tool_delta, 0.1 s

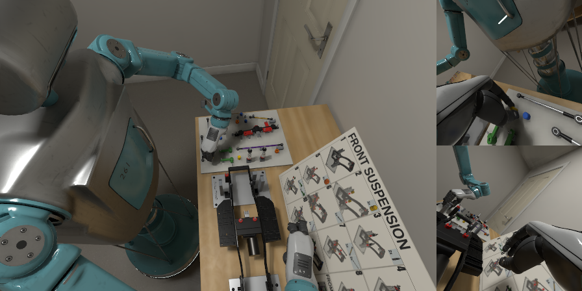R 151 596 121, 15 84 52, 24 -54 80, 12, tips 15 33 124, 21 60 125, 4 60 125. L -65 706 427, 0 100 0, 42 0 91, 0, tips 15 -36 124, 16 -58 125, 6 -44 72. Base. Camera 732, -5 83 55, 100 6 0

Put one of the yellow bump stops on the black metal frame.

R500500500500500500499t500500499i500500500m500500500 L500500500500500500499t501490497i501507498m500500497 B500500500
